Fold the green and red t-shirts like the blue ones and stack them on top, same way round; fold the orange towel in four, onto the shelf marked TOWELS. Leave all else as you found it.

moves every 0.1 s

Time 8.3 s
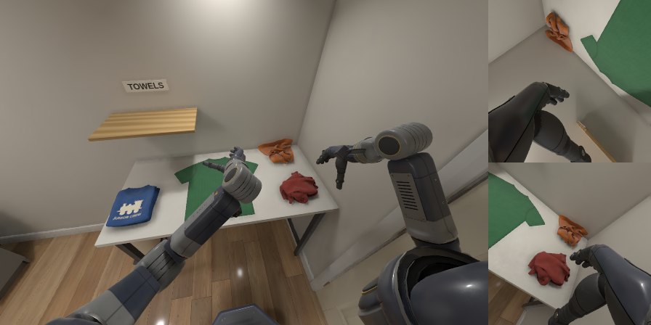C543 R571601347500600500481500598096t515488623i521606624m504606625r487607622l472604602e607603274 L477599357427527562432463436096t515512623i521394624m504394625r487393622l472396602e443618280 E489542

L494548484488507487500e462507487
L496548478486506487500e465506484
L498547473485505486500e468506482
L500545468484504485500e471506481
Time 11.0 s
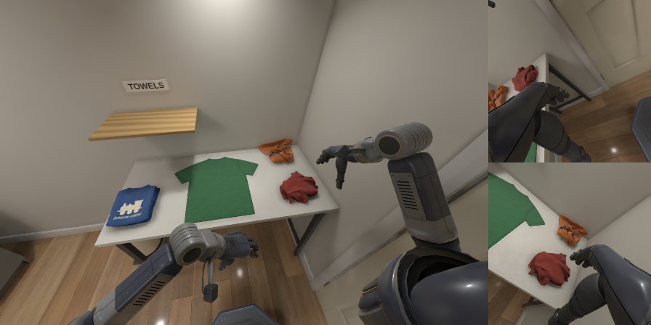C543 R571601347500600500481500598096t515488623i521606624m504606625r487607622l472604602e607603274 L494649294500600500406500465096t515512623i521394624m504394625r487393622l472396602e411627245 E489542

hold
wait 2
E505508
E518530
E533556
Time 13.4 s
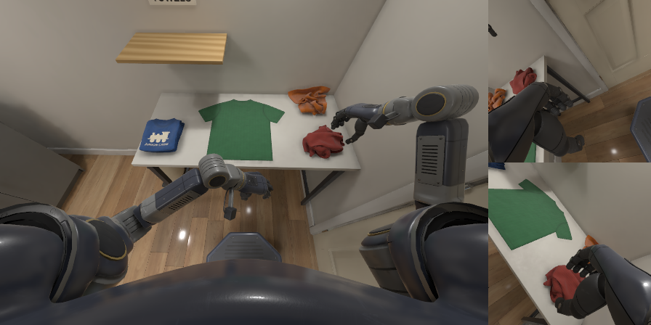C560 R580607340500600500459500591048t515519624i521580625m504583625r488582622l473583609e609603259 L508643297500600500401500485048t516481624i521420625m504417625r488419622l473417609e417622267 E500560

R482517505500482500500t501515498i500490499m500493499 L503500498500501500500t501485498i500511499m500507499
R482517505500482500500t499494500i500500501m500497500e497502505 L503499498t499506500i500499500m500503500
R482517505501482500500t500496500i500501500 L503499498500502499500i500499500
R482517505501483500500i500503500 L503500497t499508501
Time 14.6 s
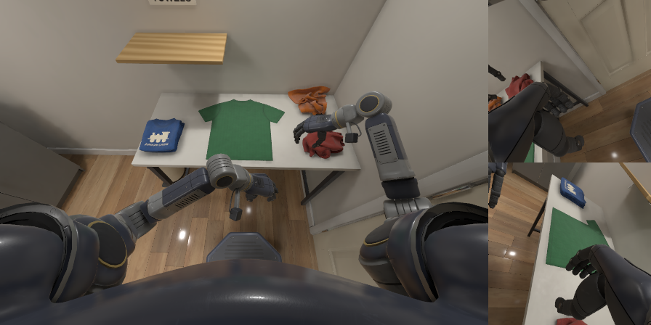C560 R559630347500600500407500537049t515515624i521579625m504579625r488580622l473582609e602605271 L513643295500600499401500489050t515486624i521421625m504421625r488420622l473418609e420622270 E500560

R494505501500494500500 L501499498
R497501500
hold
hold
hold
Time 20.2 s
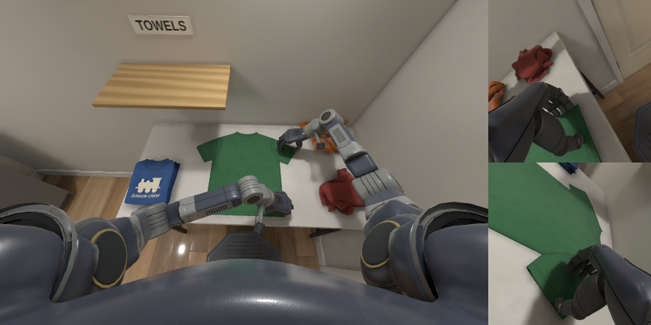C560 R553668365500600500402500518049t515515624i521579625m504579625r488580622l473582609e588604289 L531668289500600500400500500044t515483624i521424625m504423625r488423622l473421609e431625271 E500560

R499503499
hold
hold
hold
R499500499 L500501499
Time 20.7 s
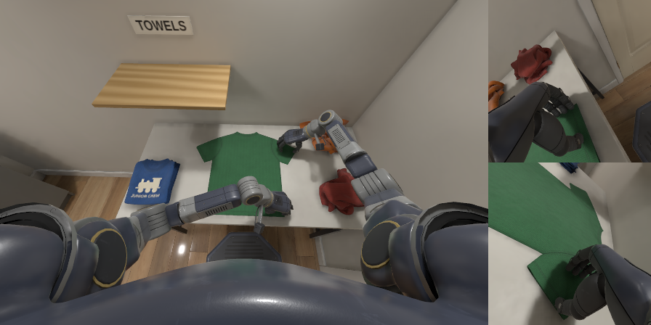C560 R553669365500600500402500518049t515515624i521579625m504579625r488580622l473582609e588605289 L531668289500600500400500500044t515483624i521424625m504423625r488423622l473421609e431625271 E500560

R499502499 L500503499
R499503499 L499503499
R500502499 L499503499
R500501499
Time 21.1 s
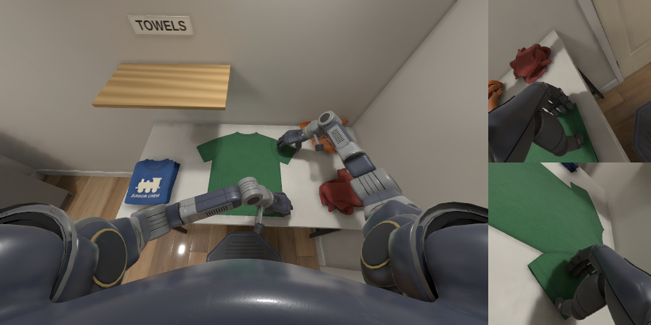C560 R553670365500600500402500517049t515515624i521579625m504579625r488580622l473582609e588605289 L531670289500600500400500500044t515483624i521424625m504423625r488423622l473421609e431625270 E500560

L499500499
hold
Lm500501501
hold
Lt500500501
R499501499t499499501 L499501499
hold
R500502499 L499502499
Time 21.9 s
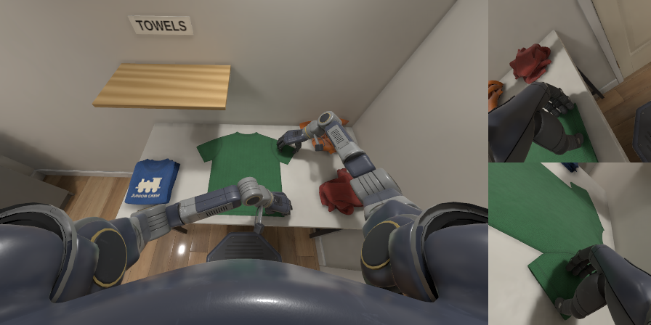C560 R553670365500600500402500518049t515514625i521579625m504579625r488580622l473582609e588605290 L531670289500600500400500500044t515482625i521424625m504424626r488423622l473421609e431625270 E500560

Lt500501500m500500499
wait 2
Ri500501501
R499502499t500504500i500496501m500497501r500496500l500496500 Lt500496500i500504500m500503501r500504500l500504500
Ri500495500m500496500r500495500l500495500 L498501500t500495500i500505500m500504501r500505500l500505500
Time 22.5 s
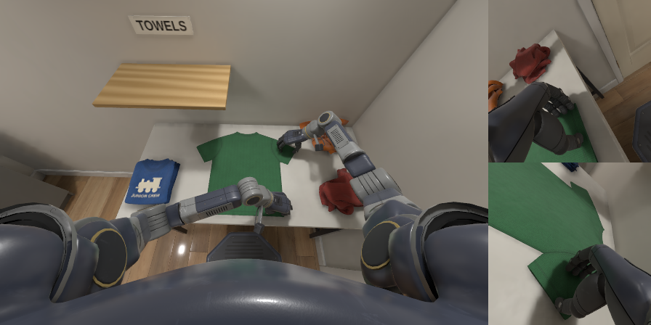C560 R553670366500600500402500518047t515515625i521578626m504578625r488578622l473580609e587605290 L531670289500600500400500500041t515481625i521425625m504425625r488425622l473423609e431625271 E500560

R498501500t500505499i500494499m500495500r500495500l500495500 L497500500i500505500m500504500r500505500l500505500
R497501500t500505500i500493500m500495500r500495500l500495500 L497501499t500495500i500505500m500505500r500505500l500505500
R496501499t500505500i500495500m500495500r500495500l500495500 L497501499t500495500i500505500m500505500r500505500l500505500
R496501499500500500500t500504500i500495500m500495500r500495500l500495500 L496500499t500495500i500505500m500505500r500505500l500505500
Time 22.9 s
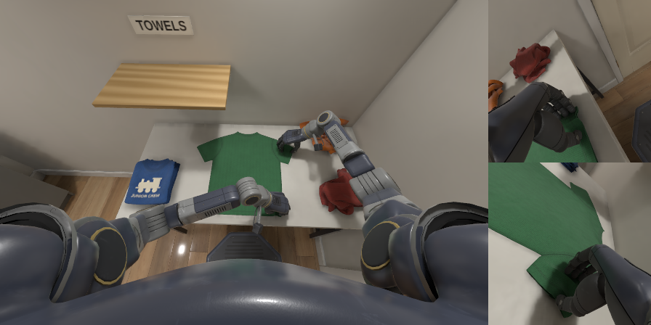C560 R552670366500600500402500518036t515520625i521571626m504572625r488572622l473574609e587605290 L530670289500600500400500500030t515476625i521432625m504431625r488431622l473429609e430625270 E500560

R496501499t500505500i500493500m500495500r500495500l500495500 L496501499t500494500i500505500m500505500r500505500l500505500
R496501499t500506500m500495500r500495500l500495500 L497501500t501494500i500505500m500505500r500505500l500505500
R496501499i500494500m500495500r500495500l500495500 L497501499t501494500i500505500m500505500r500505500l500505500
R497501499t500506499i500493499m500495500r500495500l500495500 L496501499t500494500i500505500m500505500r500505500l500505500
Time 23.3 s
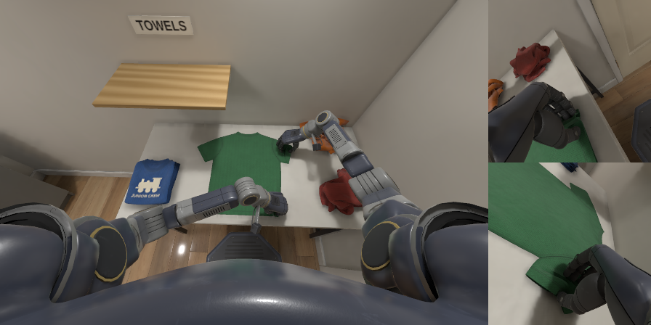C560 R551670366500600500402500518025t515525625i521565626m504566625r488566622l473567609e587605290 L529670289500600501400500500018t515470625i521437625m504437625r488437622l472435609e429625269 E500560

R497501499t500506499i500493499m500495500r500495500l500495500 L496501499t500494500i500505500m500505500r500505500l500505500
R496501500t500506500i500494500m500495500r500495500l500495500 L497501499t500494500i500505500m500505500r500505500l500505500
R496501500i500495500m500495500r500495500l500495500 L497501499t500494500i500505500m500506500r500505500l500505500
R497501499t500504500i500495500m500495500r500495500l500495500 L497501500t501494500i500506500m500506500r500505500l500505500
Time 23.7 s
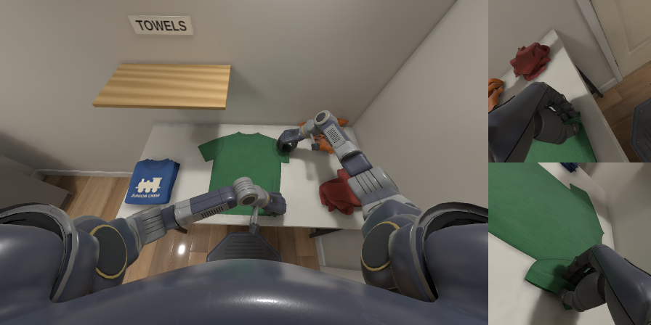C560 R549670366500600500402500518013t515530625i521558626m504560625r488559622l472561609e586605291 L528670289500600500400500500006t514464625i521443626m504443626r488443622l472441609e428625268 E500560

R497501499t500505500i500495500m500495500r500495500l500495500 L497501500t501493500i500506500m500506500r500505500l500505500
R497501499t500506500i500494500m500495500r500494500l500495500 Lt501492499i500506499m500506499r500506500l500505500
R497501499t500505500i500494500m500495500r500494500l500495500 Lt500491499i500508499m500506500r500506500l500505500
R497501499t500506500i500494499m500495500r500494500l500495500 Lt500496499i500504499m500507499r500506500l500505500
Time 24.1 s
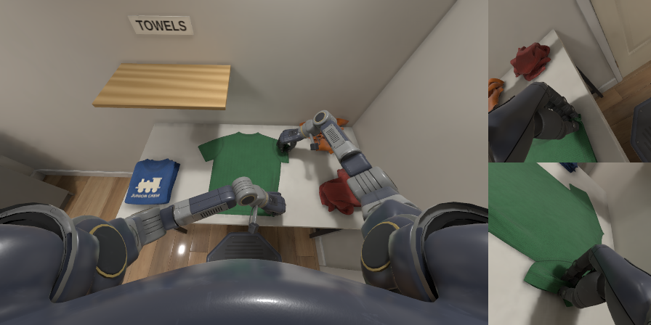C560 R548670366500600500402500518003t515534625i521552626m504554625r488553622l472555609e586605291 L527670289501600500400501500001t514462626i522445627m504447627r488450622l472448609e428625268 E500560

Rt500507499i500494498m500495500r500494500l500495500 Lt501495498m500505499l500504500
Rt500508499m500495500l500495500 Lt502478492i499513495m500506496
Rt500503499m500494500 Lt505462482i498521491m501510494
Rt502519493i498490496m500495497 Lt507451473i497526487m501513492
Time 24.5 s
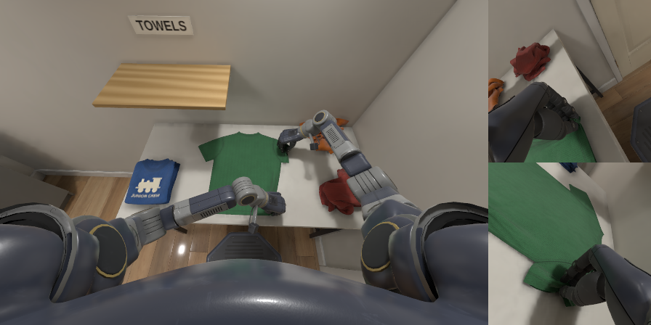C560 R548670366500600500402500518001t515534626i522551626m504550627r488548622l472550609e586605291 L527670289500600500400500500000t513461625i521447626m504448626r487452622l472451609e428625268 E500560

Rt504535484i497482492m501491494
Rt507546474i497475488m501488492
Rm501488493 L499501499
hold
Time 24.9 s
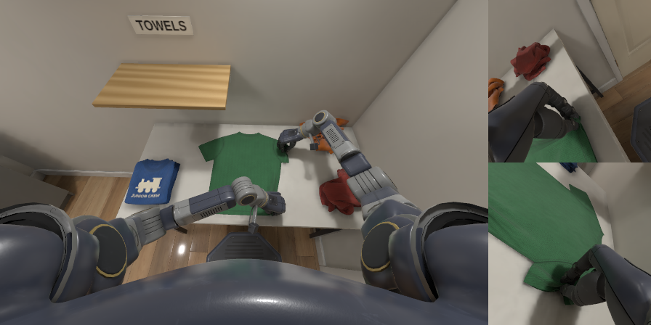C560 R548670366500600500402500518000t515537625i521550626m508552626r488548622l472549609e586605291 L527670289500600500400500500000t515460626i522447626m509447627r487452622l472451609e428625268 E500560

hold
hold
R499499499
R499497499 L499500499e499499505
R498492499500499500500 L499498499
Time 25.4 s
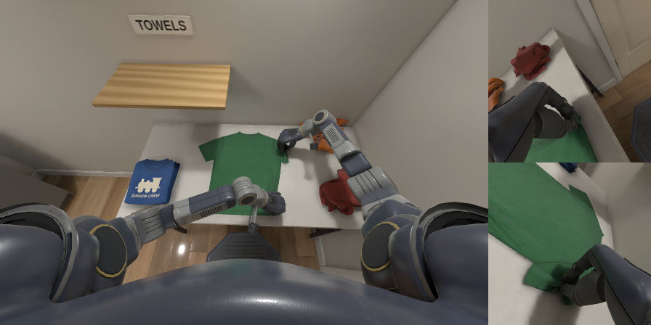C560 R548669366500600500402500517000t515537625i521550626m508552626r488548622l472549609e586605291 L527669289500600500400500500000t515460626i522447626m509447627r487452622l472451609e427625268 E500560

R497487499 L499496499
R495484499500499500500 L499495498
R493483499500498500500 L499494498
R491483499 L499494499
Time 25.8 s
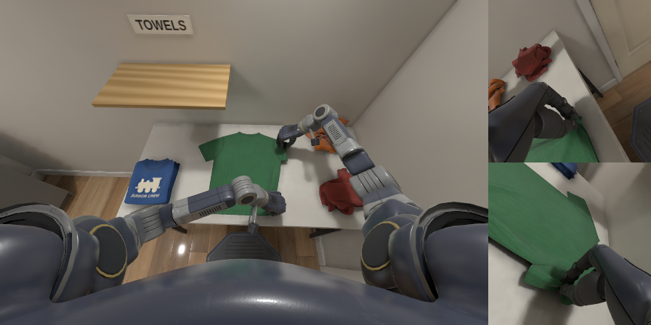C560 R546662366500600500401500515000t515537625i521550626m508552626r488548622l472549609e587604291 L527667289500600500400500500000t515460626i522447626m509447627r487452622l472451609e427625269 E500560

R490483499500498500500 L498494500
R489484499e501493506 L498495499
R487485500500498500500 L497495499
R485485500500498500500 L496495499
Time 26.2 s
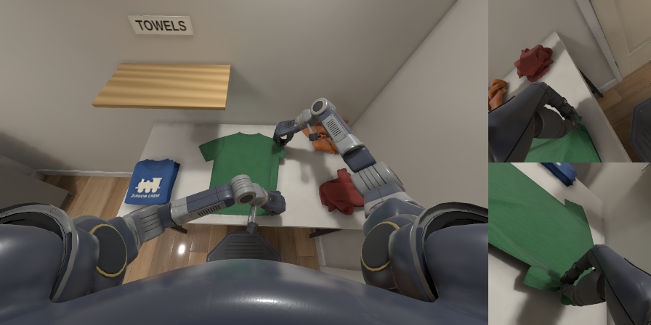C560 R541656366500600500401500513000t515537625i521550626m508552626r488548622l472549609e587602293 L526665289500600500400500500000t515460626i522447626m509447627r487453622l472451609e427624269 E500560

R482484499500498500500 L495495499
R479485500500498500500 L494496499
R477486500500497500500 L494496500
R477489500500497500500 L494497500
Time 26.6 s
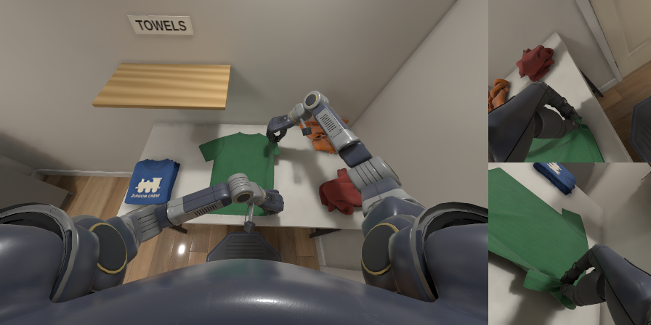C560 R533650367500600500400500510000t515537625i521550626m508552626r488548622l472549609e585600296 L524664289500600500400500500000t515460626i522447626m509447627r488453622l472451609e425624269 E500560

R477492499 L493498499
R477496499500498500500 L494498499
R478499500500497500500 L495499499
R478502500e490496509 L495500499
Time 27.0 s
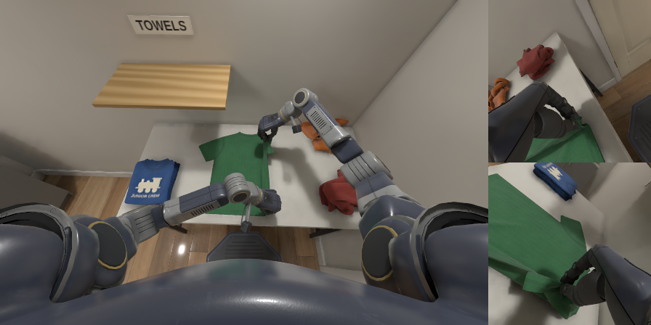C560 R522649367500600499400500506000t515537625i521550626m508552626r488548622l472549609e581599299 L522663289500600500400500500000t515460626i522447626m509447627r488453622l472451609e423623268 E500560

R479504500501498500500 L495500500
R479507500501497500500 L495501500
R479509500 L495501499
R480510500500498500500 L495501499
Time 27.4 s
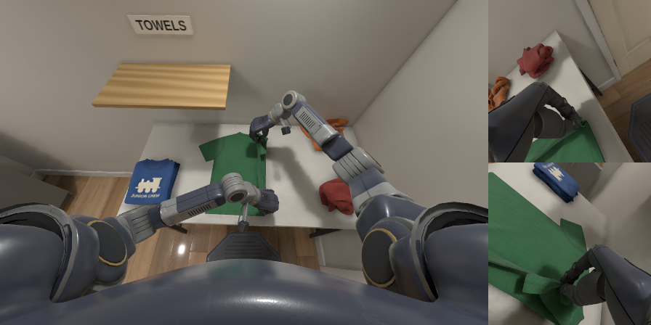C560 R513652367500600500400500503000t515537625i521550626m508552626r488548622l472549609e576599302 L520663289500600500400500500000t515460626i522447626m509447627r488453622l472451609e421623268 E500560

R481510500500498500500 L495501499
R482510500500498500500 L495502499
R484512499500498500500 L496502499
R486514500501498500500 L496503499
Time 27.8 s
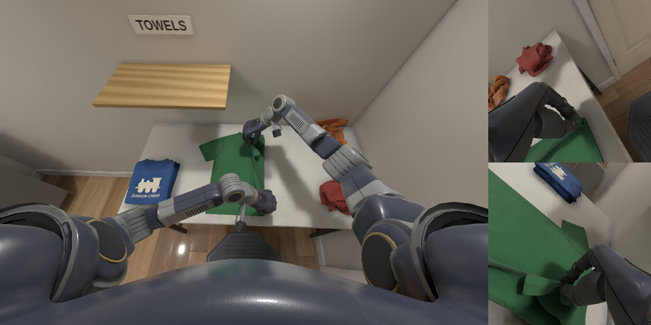C560 R506657367500600500400500499000t515537625i521550626m508552626r488548622l472549609e569599304 L518664289500600500400500500000t515460626i522447626m509447627r488453622l472451609e419622267 E500560

R487515500501498500500 L496504499
R489515499 L497504499
R491514499500499500500 L497504499
R494510499
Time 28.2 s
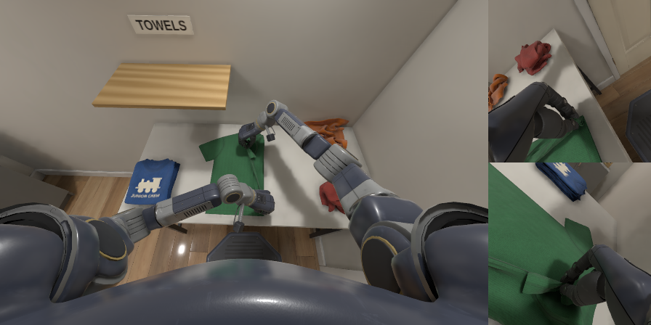C560 R501664368501600500400500497000t515538625i521550626m508552626r488548622l472549609e563600305 L516666290500600500400500500000t515460626i522447626m509447627r488453622l472451609e418622267 E500560

R497505499501499500500 L499501499
R499502499 L500501499
hold
hold
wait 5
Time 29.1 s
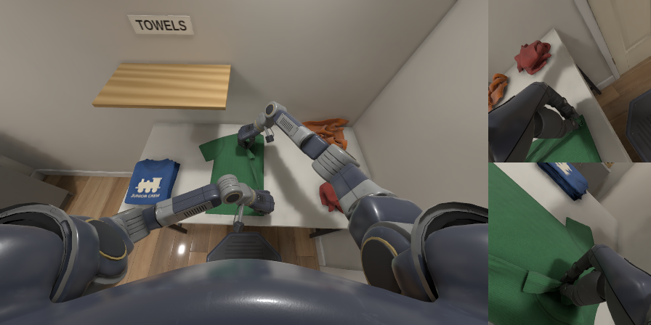C560 R501665368500600501400500497000t515538625i521551626m508552626r488548622l472549609e562600305 L516667290500600500400500500000t515460626i522447626m509447627r488453622l472451609e418622267 E500560

Rt505539479i497479489m497489493r500502500l500502500 L501500499t505459477i497522489m496513493r500498500l500498500
R501500499t502517492i499497497m497502497r500508500l498510502 L502500499t502483492i499503498m496500497r500492500l498490502
R503500499t500490499i500518500m497517499r499527502l499522501 L504499499t501513499i499484499m498483499r499475500l499478501
R504500499t500479500i500524500m497522500r499529501l500523500 L505499499t502525500i499481500m501477500r499473500l500477500
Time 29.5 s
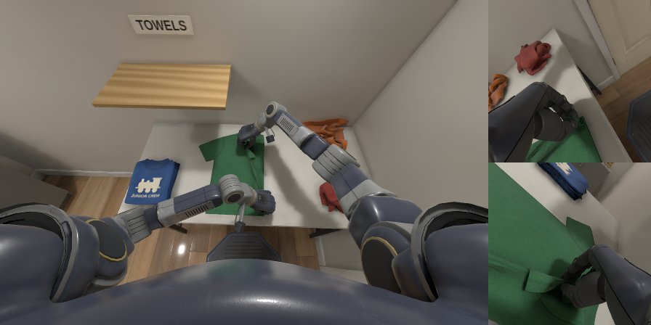C560 R502665368500600501400500497007t515537623i521559626m506561625r487564623l470564611e562600305 L518666290500600500400500500007t514461624i521440626m504439625r487438622l470436611e419622267 E500560

R503500499t500473501i499521499m498521500r500520499 L505500499t502529499i499479498m501479499r500480500
R502500499t500483501i499513499m499512500l501509499 L504500499t500518499i500487499m500489499r501491499l501491499
Rt500495500i499504499m500504500l501506499 Lt500505499i500495499m500497499l501494499
R501499498i500501500 L500499499i500499501
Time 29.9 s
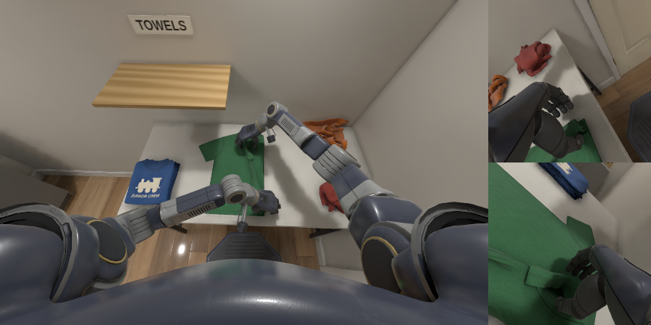C560 R502666368500600501400500497045t515516624i521577625m504577625r487577622l472578609e563600305 L519667290500600500400500500046t515484624i521423625m504423625r488424621l472423609e420623267 E500560

R500498498m500499500 L499498499t500498501
R499497499 L499497499
R498496499 L499496499
R498495499 L498496499
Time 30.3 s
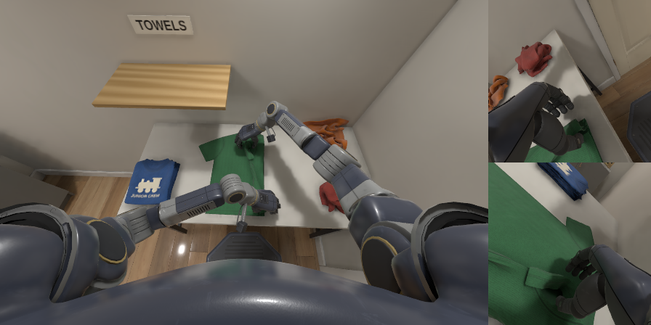C560 R502665368500600501400500497044t515517624i521576625m504577625r487577622l472579609e563600305 L519665289500600500400500500044t515483624i521423626m504423625r488423621l472421609e420623267 E500560

R499494499 L498495499
R499493499 L498493499
R498492499 L498493499
R498492499 L498493499
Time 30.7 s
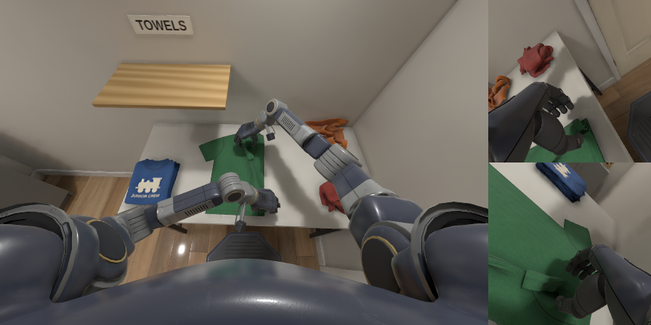C560 R501662368500600501400500497044t515517624i521576625m504577625r487577622l472579609e563600305 L518663289500600500400500500044t515482625i521423626m504423625r488423621l472421609e419622267 E500560

R499494499 L499495499
R500497499499500500500e501495503 L500497499
R500498499 L500498499
hold
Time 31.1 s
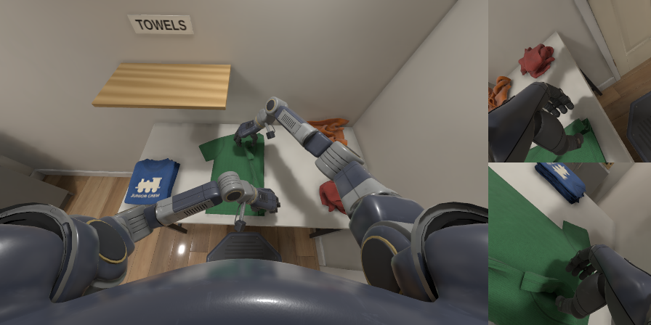C560 R501660368500600500400500497044t515517624i521576625m504577625r487577622l472579609e564598306 L518661289500600500400500500044t515482625i521423626m504423625r488423621l472421609e419622268 E500560

hold
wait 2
R501501498t500495500i500505500m500505500r500505500l500504500 L500501499
R502502497 L500503499
R504505496l500504500 L500505500
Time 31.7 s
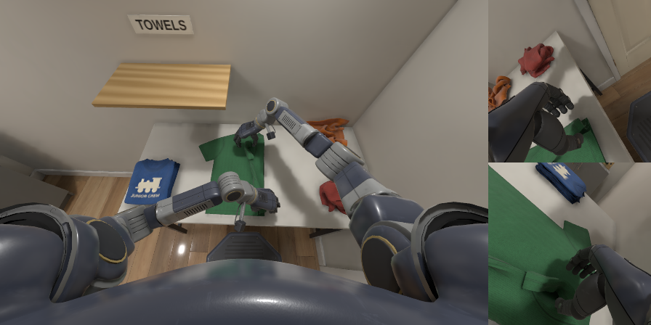C560 R502661367500600500400500497052t515513624i521581625m504581625r487581622l472582609e564598306 L518662290500600500400500500044t515482625i521423626m504423625r488423621l472421609e419622268 E500560

R505507496500501500500 L499506500
R504508495 L499508499
R503508495501502500500 L499508499
R502508496 L498507500
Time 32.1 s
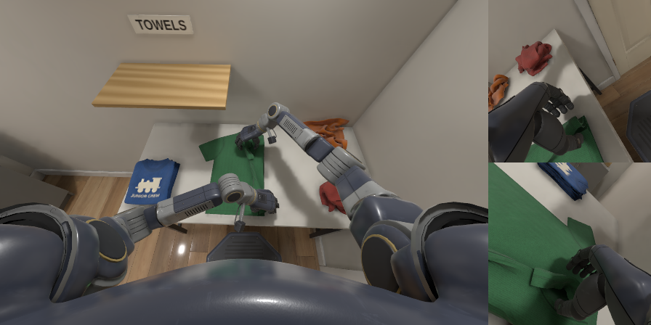C560 R503665366500600500400500499053t515512624i521581625m504581625r487582622l472584609e566601304 L517665290500600500400500500044t515482625i521423626m504423625r488423621l472421609e419622267 E500560

R502507496500501500500 L498506500
R501504497500501500500 L497505500
R500503498 L497503499
R497503499 L495502499
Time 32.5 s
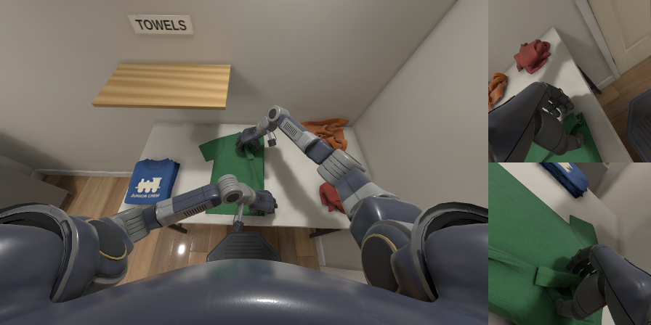C560 R504667365500600500400500500054t515512624i521581625m504581625r487582622l472584609e566602303 L516667290500600500400500500044t515482625i521423626m504423625r488423621l472421609e417622267 E500560

R493502499 L493502499
R491501499 L491501499
R490500499 L490500499
R490500499 L491500499
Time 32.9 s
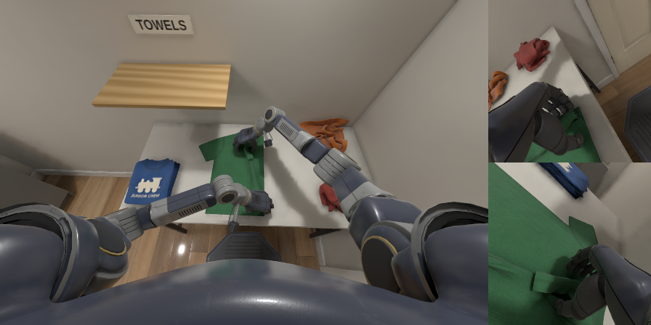C560 R500668365500600500400500500054t515512624i521581625m504581625r487582622l472584609e564602303 L512668290500600500400500500044t515482625i521423626m504423625r488423621l472421609e414620266 E500560

R492499499 L491500499
R492499499 L490500499
R492499499 L490500499
R491499499 L489500500
